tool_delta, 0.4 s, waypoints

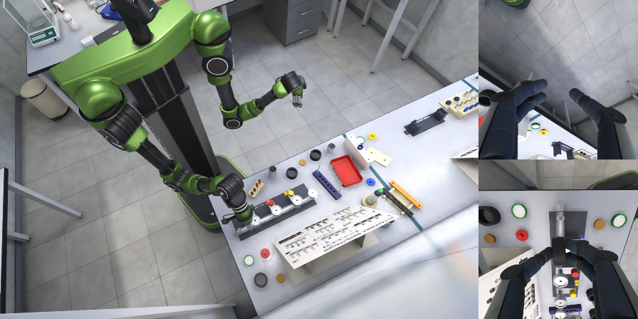R -84 1052 290, 0 100 0, -49 0 87, 13, tips 0 -14 146, 12 16 146, -12 16 146. L 205 1065 922, 19 98 5, 31 -11 95, 34, tips 0 26 145, 12 -25 146, -12 -25 146. Base. Camera 1218, -9 87 48, 99 10 0

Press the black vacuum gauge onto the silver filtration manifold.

R541510530500501510487t500510497i500492497m500491496 L500500500500500500499t500500500i500499500m500500500 B500500500
